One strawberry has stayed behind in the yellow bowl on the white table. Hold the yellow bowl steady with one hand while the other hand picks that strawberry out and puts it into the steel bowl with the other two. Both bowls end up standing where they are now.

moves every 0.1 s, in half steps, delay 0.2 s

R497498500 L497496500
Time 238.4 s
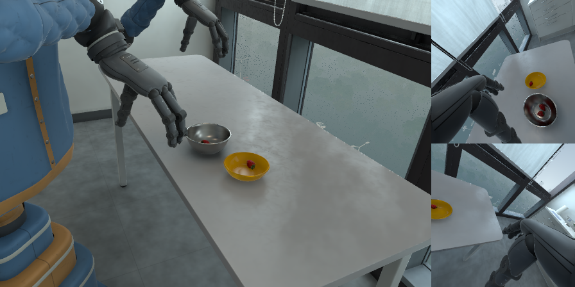C528 R472569394500600500594500466096t517487622i529606624m506607625r482607621e435517325 L493561506500600500406500534096t517513622i529394623m506393625r482393621e423562550

hold
Rr501490501
Rr504458495
Rr505437468
Rr503449449
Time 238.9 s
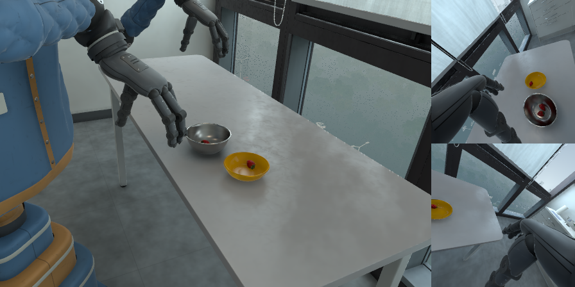C528 R472569394500600500594500466096t517487622i529606624m506607625r482604621e435517325 L493561506500600500406500534096t517513622i529394623m506393625r482393621e423562550

Rr501478455
Rr500497477
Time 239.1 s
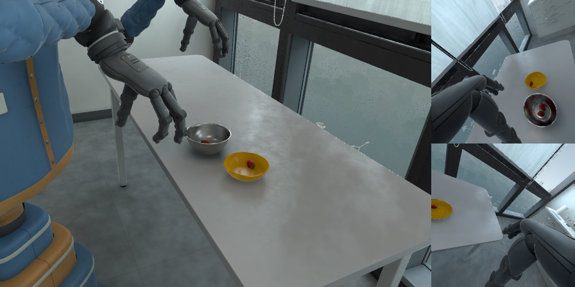C528 R472569394500600500594500466096t517487622i529606624m506607625r486562613e435518325 L493561506500600500406500534096t517513622i529394623m506393625r482393621e423562550

Rr500500492
hold
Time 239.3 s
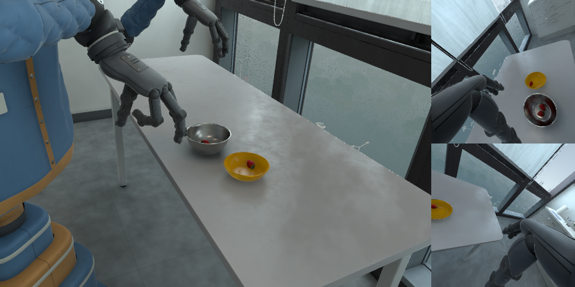C528 R472569394500600500594500466096t517487622i529606624m506607625r487540575e435518325 L493561506500600500406500534096t517513622i529394623m506393625r482393621e423562550

L496498498m500502500
Lm500519499r501511502
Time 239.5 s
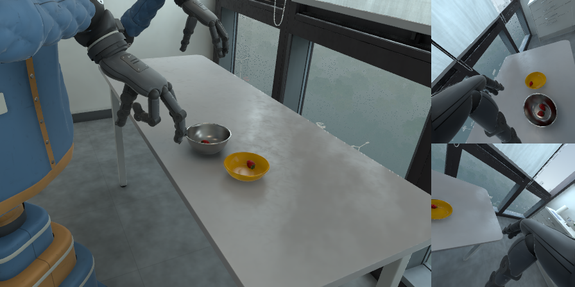C528 R472569394500600500594500466096t517487622i529606624m506607625r487540568e435518325 L493561506500600500406500534096t517513622i529394623m506393625r482393621e423562550

Lm500544486r504542495
Li500501500m500555464r505563468
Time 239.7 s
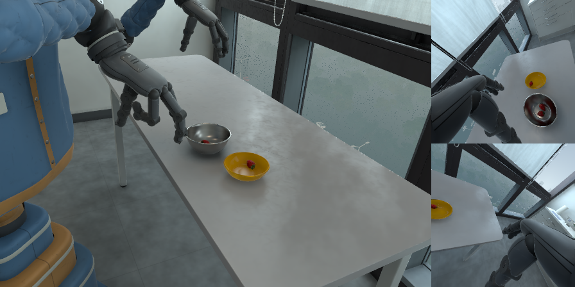C528 R472569394500600500594500466096t517487622i529606624m506607625r487540567e435518325 L493561506500600500406500534096t517513622i529394623m506393625r482393621e423562550

Lm500541458r504551450
Lm500518469r501523457
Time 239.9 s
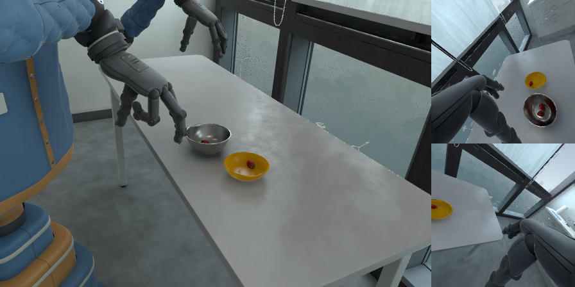C528 R472569394500600500594500466096t517487622i529606624m506607625r487540567e435518325 L493561506500600500406500534096t517513622i529394623m506406624r483400622e423562550

L499496498
Lm500501494r500501493
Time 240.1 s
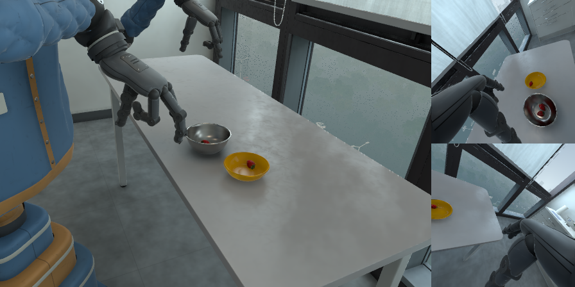C528 R472569394500600500594500466096t517487622i529606624m506607625r487540567e435518325 L493561506500600500406500534075t517513622i529395624m506447600r487450603e423562550

Rt500501500 Li500501501m500500496r500499495
R500500500500498497500t500506502i499494501m500494500 L499500496t500494502i499511502
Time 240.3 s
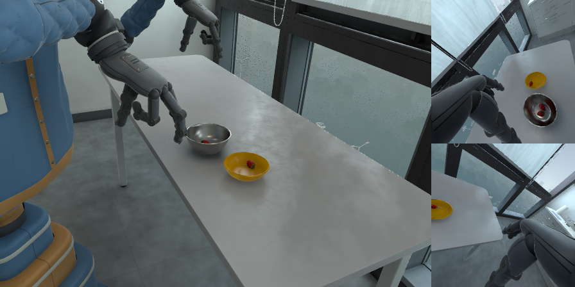C528 R472569394500600500594500466096t517487622i529606624m506607625r487540567e435518325 L493561506500600500406500534071t517513622i529395624m506456579r487460572e423562550

R504506507502492496500t500511502i499489501m500488500 L504504492499498498500t500489502i498516502
R512518518502484493500t500514502i499488501m500488500 L510514484497496500500t500488501i499513500
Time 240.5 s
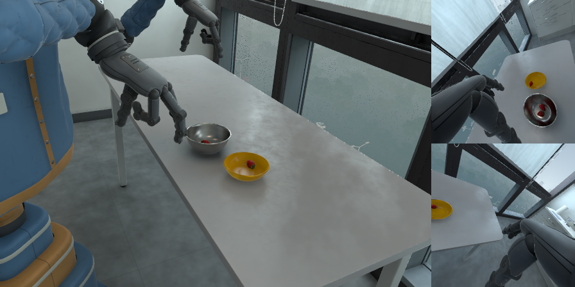C528 R472569394500600500594500466096t517487622i529606624m506607625r487540567e435518325 L493561505500600500406500534071t517513622i529395624m506456577r487461569e423562550

R521528529503478487500t500511500i499488500m500488500 L518524475496492501500t500488500i499509499
R528534537503472485500t500509499i499489500m500488500 L528530464493490501500t500490500i499510500
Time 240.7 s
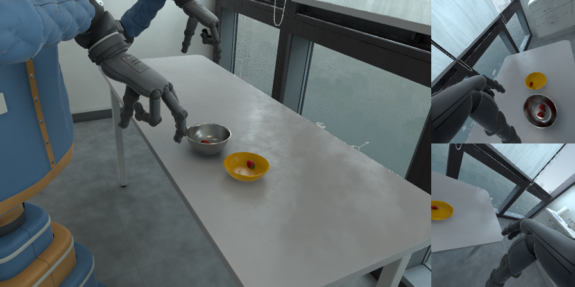C528 R473570395501600501595499469091t517493624i528599625m506601625r487540567e435518324 L494562505500600500406500533060t517508623i528405626m506456575r487460567e423562550

R529536538503468485500t500508499i499489500m500488500 L533536458491490502500t500488500i499512500
R529536538505468483500t500511500i499489500m500488500 L534540457490488500500t500488500i499512500
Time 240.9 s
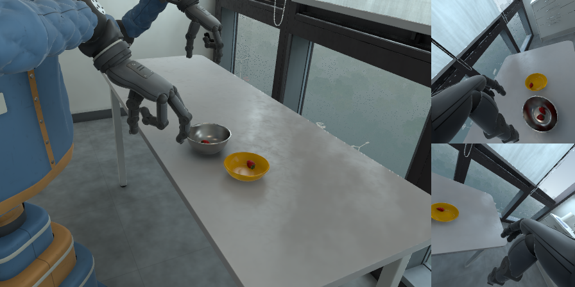C528 R476573398505600502597495477074t517502624i528592625m506593625r487540567e435520325 L496565502499600498405500530049t517499624i527412625m506456575r487459567e424562550

R530536540505468483500t500504500i500499500m500499500 L536542455492488499500t500490500i500506500
R529538541505468483500t500514499i500495499m500495499r500500498 L536542455492488499500t500491500i500505500
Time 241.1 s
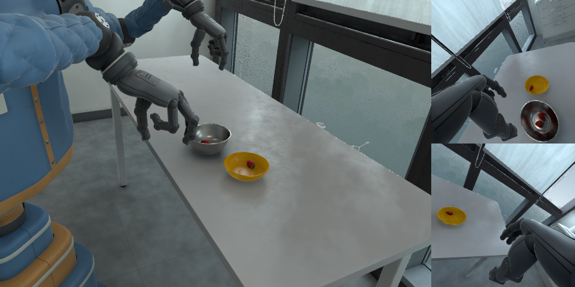C528 R479577403511599503599490489062t517507623i527584625m506585625r487540567e436524326 L500570497498600495404500527039t517493624i527419625m506456575r487459567e426560550

R529538538505470483500t500502500i500496500m500496500r500500499 L536540455490488500500t500493500
R526534535506472485500t500503500 L532536461492490499500t500496499i499510498m500500499r500500499
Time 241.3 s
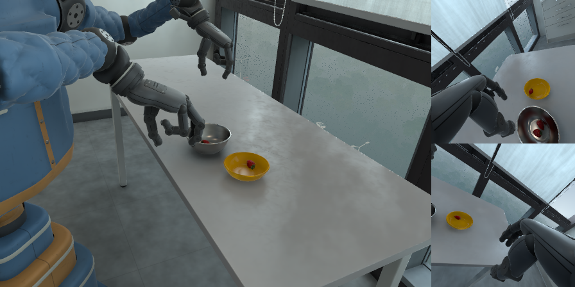C528 R483582407516598507599484501051t517512624i527580625m506580625r487540567e437527327 L504575492498600491402500522029t517486624i526425625m506456575r487459567e428558550

R521526529506476488500t500508499i500495499m500496499 L527528467493492498500t500501500i500501500r500501500e530448502
R517522525504480489500t501519497i499491499m500491498r500500497 L522524469494492499500t500498500i500502500e531446500
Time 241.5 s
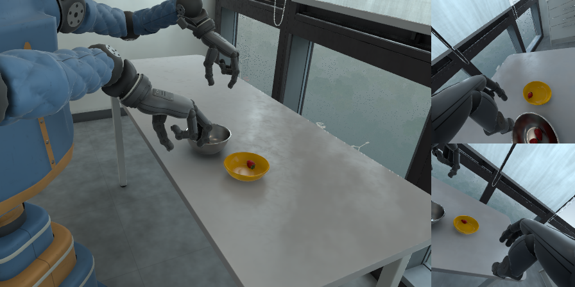C528 R487586412521597510597478512043t517518623i526577624m506578624r487540566e437531328 L508580487498599488402500518023t517481624i526427625m506456575r487459567e431554550

R518522522502482490500t500499500i500501500m500500501r500500501 L518524475494492499500t500488498i499508498m500500498r500500498e531468493
R518524522502482490500m500503501 L521522478494492499500t500498500i500498500m500500501r500499500e526518484
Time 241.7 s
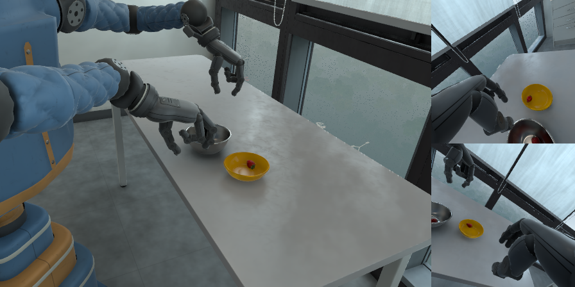C528 R490590416524596514594473521041t517518623i526575625m506576624r487540566e437534328 L512583484499599486401501515019t517480623i525432624m506456575r487460566e434548551

R517520525504480489500 L521522475493492501500m500500501e524558475
R519522526504480489500 L520524471494494499500r500500501
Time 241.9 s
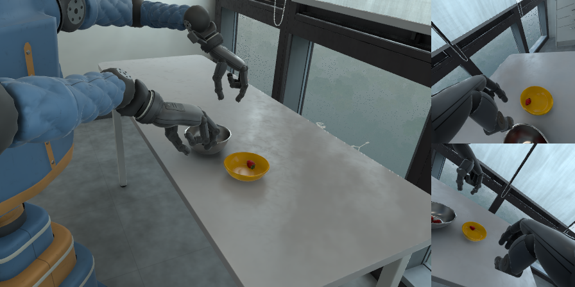C528 R492592418527595516591470527027t517528622i526571624m506572624r487540565e438537329 L514587481499599484401501511016t517477623i525433624m506456574r487460566e438544550

R522526526504478489500 L522528469496494501500
R524528532504476489500e492568512 L522526469496494501500
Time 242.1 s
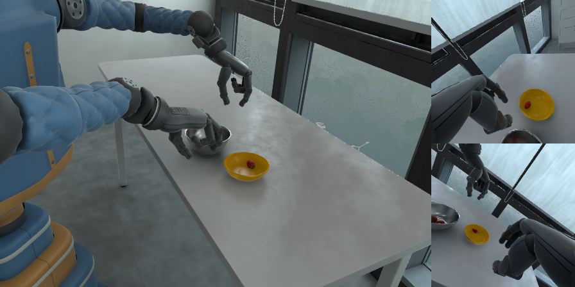C528 R495595421529594520587466534040t517519623i526575624m506576625r487540567e438540330 L517589478499598481400501508016t517476623i526431624m506456575r487459566e440550548

R528532537503476487500e480612519 L522528467494494499500
R533540540503476485500e478608536 L526532463496494498500
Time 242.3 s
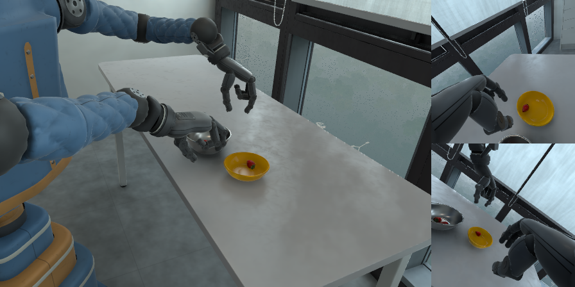C528 R497597424531593522584463539042t517518623i526576625m506576624r487540567e438543331 L519592475499598480400501507019t517478624i526429625m506456575r487459567e443557544

R537544545504476486500e486572550 L526532466497494500500
R538544546504476486500e497546559 L523526471497494500500
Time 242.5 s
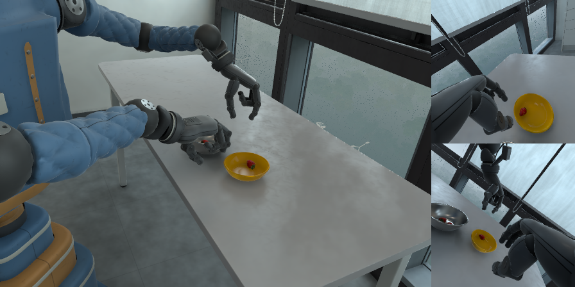C528 R501602429533591527577458548042t517518623i526576625m506576624r487540567e436555333 L523596471499597477400500504019t517478624i526429625m506456575r487460567e445563540

R532536539504480489500e501528556 L516518479497496500500
R522522526504486492500e501514543 L509510485497498500500
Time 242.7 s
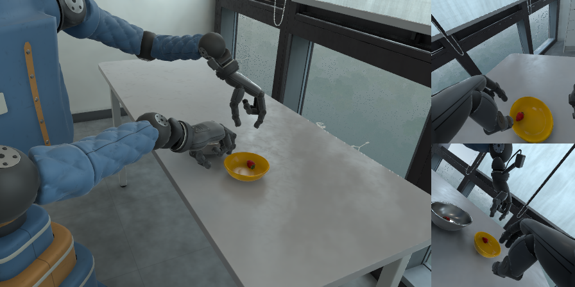C528 R504606433534589530571455553042t517518623i526576625m506576624r487540567e434563339 L525599468500597476400500502019t517478624i526429625m506456575r487460567e448568535

R509508514 L504504492
R501500504 L499500496
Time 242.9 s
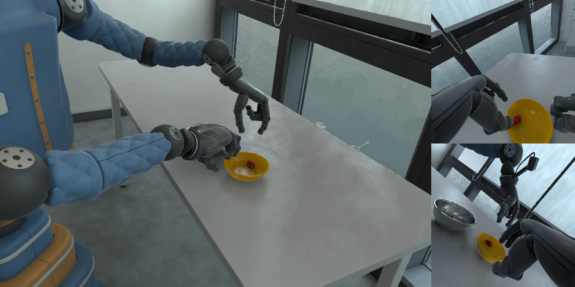C528 R509612439535587535563450560042t517518623i526576625m506576624r487540567e435566345 L528603464500597475400500500019t517478624i526429625m506456575r487460567e449571532

hold
hold
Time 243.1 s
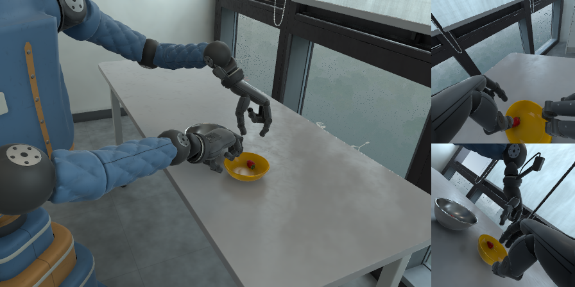C528 R511614441536586537560449561042t517518623i526576625m506576624r487540567e435567348 L529604464500597474400500499019t517478624i526429625m506456575r487460567e450572531

hold
hold
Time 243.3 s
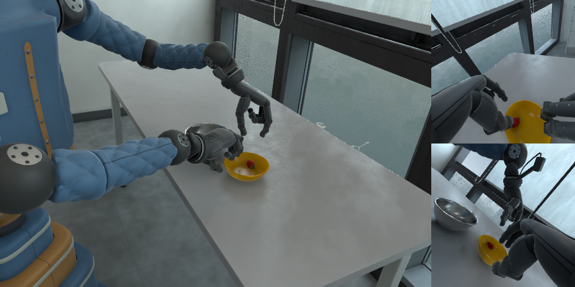C528 R511613441536586537560448561042t517518623i526576625m506576624r487540567e435567348 L529604463500597474400500499019t517478624i526429625m506456575r487460567e450572531

hold
R495496497 L496494501
R495494497 L494494499
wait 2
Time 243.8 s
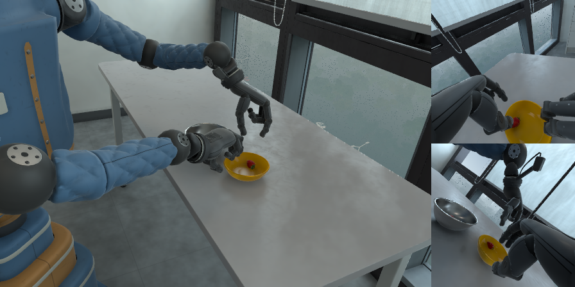C528 R511613441536586537560448561042t517518623i526576625m506576624r487540567e435567348 L529604463500597474400500499019t517478624i526429625m506456575r487460567e450572531

hold
R500504503t500505500i500495500m500495500
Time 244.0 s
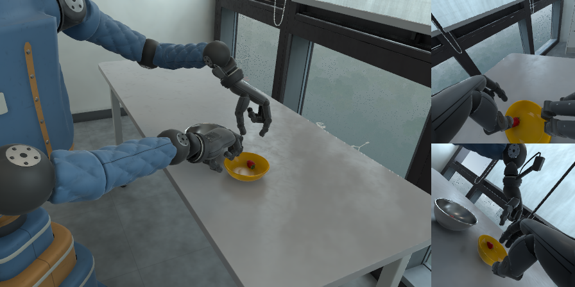C528 R511613441536586537560448561042t517518623i526576625m506576624r487540567e435567347 L529603463500597474400500499019t517478624i526429625m506456575r487460567e450572531

R504514507 L499500498
R507528512499498498500t500505500i500495500m500495500e497516534 L499504498
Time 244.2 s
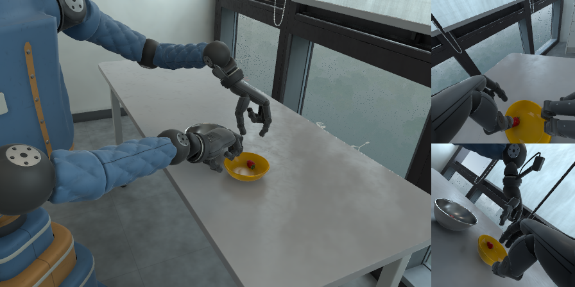C528 R511613441536586537561448561042t517518623i526576625m506576624r487540567e435567347 L529603463500597474400500499019t517478624i526429625m506456575r487460567e450572531

R511536514t500504500i500496500m500495500e494518543 L497506500
R513534515t500503500i500496500m500495500e497512547 L497508500
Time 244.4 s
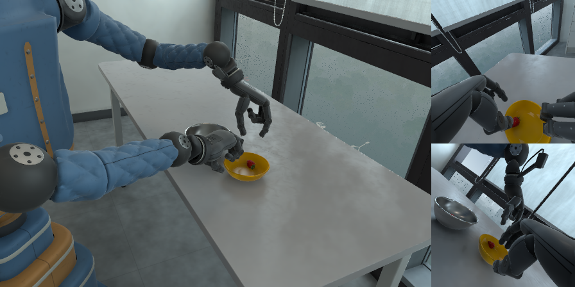C528 R512616442536586537560448561034t517522623i526572625m506572624r487540567e435567349 L529604463500597474400500499019t517478624i526429625m506456575r487460567e450572531

R510528512t500503500i500496500m500495500e498506545 L497512500
R506520508t500503500i500496500m500495500 L497516500
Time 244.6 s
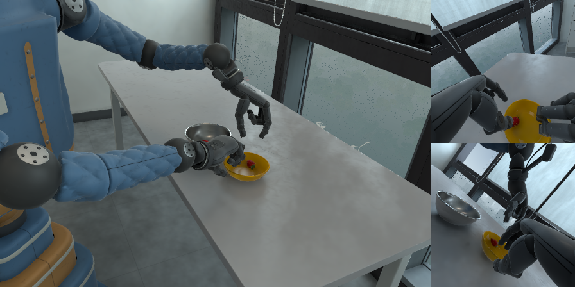C528 R514620444536586537560449562029t517524623i526569625m506569625r487540567e434570354 L529605463500597474400500499019t517478624i526429625m506456575r487460567e449573531

R503510503t500504500i500496500m500495500 L499516498
R500504500t500504500i500495500m500495500 L499516498
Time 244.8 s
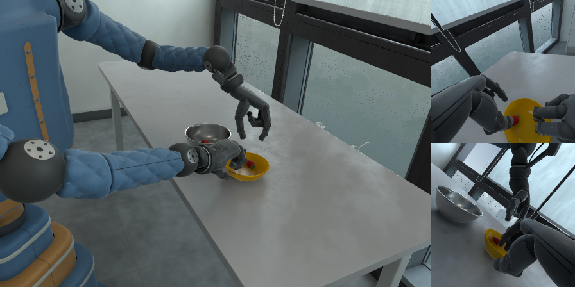C528 R515623445536586537560449562026t517525623i525567625m506567625r487540567e434571358 L529607463500597474400500499019t517478624i526429625m506456575r487460567e449573531

Rt500504500i500495500m500495500 L498516501
Rt500504500i500495500m500495500 L498514501
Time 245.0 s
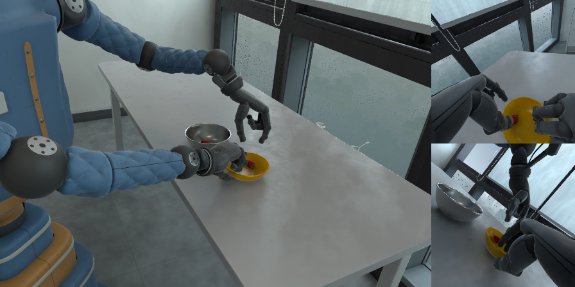C528 R516625446536586537560449562020t517527623i525564625m506563625r487540567e433571361 L529609463500597474400500499019t517478624i526429625m506456575r487460567e448574530

Rt500504500i500495500m500495500 L497512500
Rt500504500i500495500m500495500 L499510498
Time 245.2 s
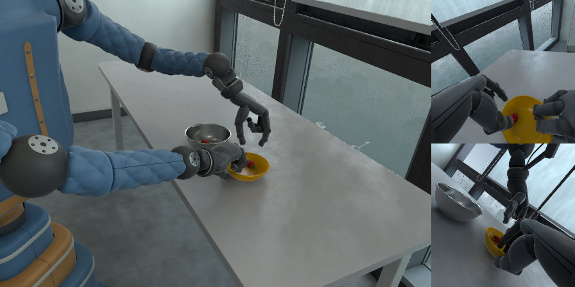C528 R516625446536586537560449562014t517530623i525561625m506560625r487540567e434570361 L529612464500597474400500499019t517478624i526429625m506456575r487460567e448575530

Rt500504500i500495500m500495500 L499508498
Rt500504500i500495500m500495500 L497504500
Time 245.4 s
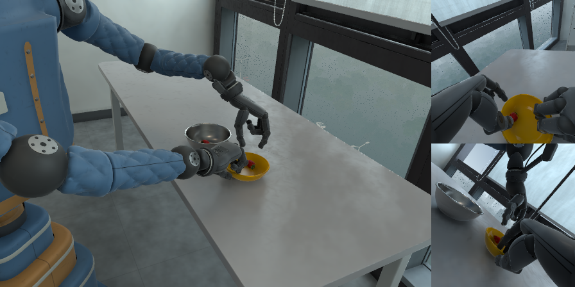C528 R516625446536586537560448562009t517532623i524558625m506557625r487540567e434570361 L529613464500597474400500499019t517478624i526429625m506456575r487460567e448575530

Rt500504500i500495500 L497500500
Rm500499500 L497498500
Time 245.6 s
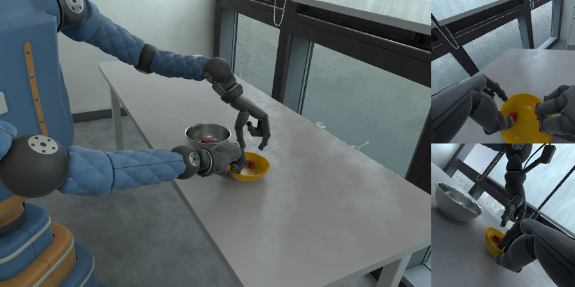C528 R516625446536586537560449562003t517534623i524555625m506554625r487540567e434570361 L529614464500597474400500499019t517478624i526429625m506456575r487460567e447576530

Rt500504499i500498499m500498499r500500499
Rt501508497i500496498m500496497r500500497
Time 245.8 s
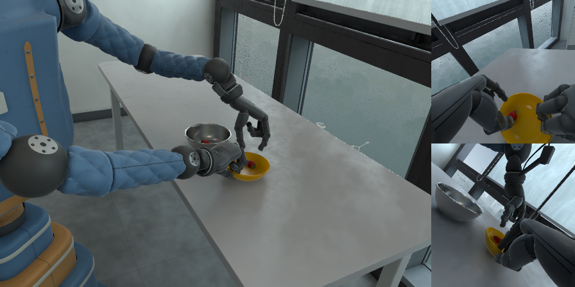C528 R516625446536586537560448562001t517535624i524553625m506552625r487540567e434570361 L529614464500597474400500499019t517478624i526429625m506456575r487460567e447576530

Rt501512495i500495497m500494496
Rt501511496r500500497 L497498497
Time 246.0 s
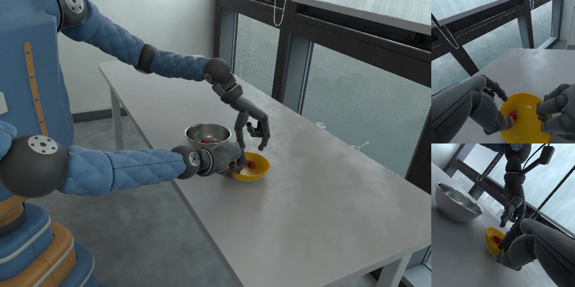C528 R516625446536586537560448562000t517536624i524553625m506552625r487540566e434570361 L529615464500597474400500499019t517478624i526429625m506456575r487460567e447576530

Rt501511497i500494498m500494498r500500497 L499502498
Rr500500497 L499510498
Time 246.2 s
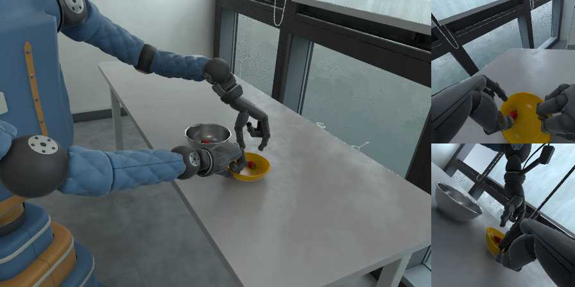C528 R516625446536586537560449562000t517537623i524553624m506551624r487540564e434570361 L529615464500597474400500499019t517478624i526429625m506456575r487460567e447576530

Rr500500497 L500522497
L503532497
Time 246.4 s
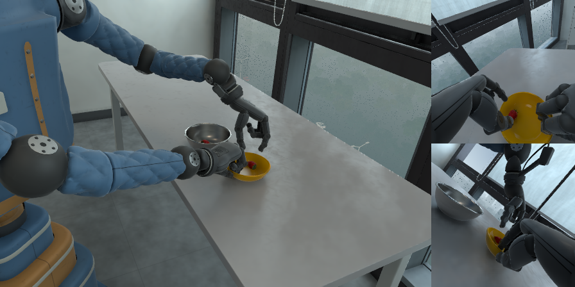C528 R516625446536586537560449562000t517537623i524553625m506551624r487540562e434570361 L530615464500597474400500499019t517478624i526429625m506456575r487460567e447576530

Rr500501497 L502532499
L499528498
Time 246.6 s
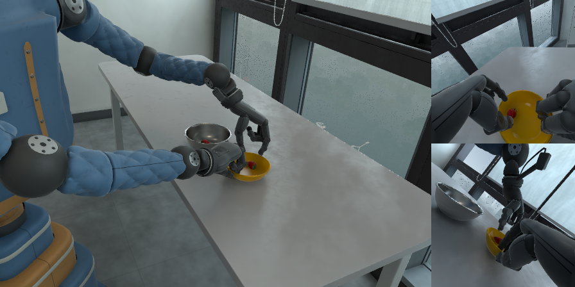C528 R516625446536586537560449562000t517537623i524553625m506551625r487540560e434570361 L530619463500597474400500499019t517478624i526429625m506456575r487460567e447577529

L494520499
Rt501511496r500501498 L490516500
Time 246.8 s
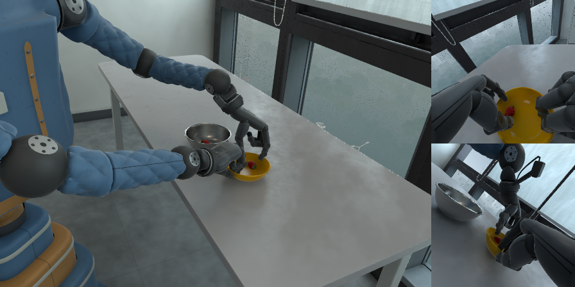C528 R516625446536586537560449562000t517537623i524553625m506551625r487541559e434570361 L530623463500597474400500499019t517478624i526429625m506456575r487460567e446579528

L488512502
L488508502
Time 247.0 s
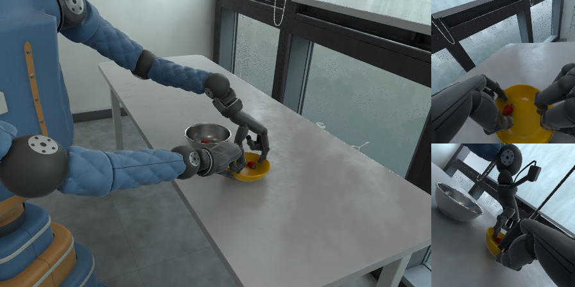C528 R516625446536586537560449562000t517537623i524553625m506551625r487541558e434570361 L530625463500597474400500499019t517478624i526429625m506456575r487460567e446580527

L491502502
L493500501
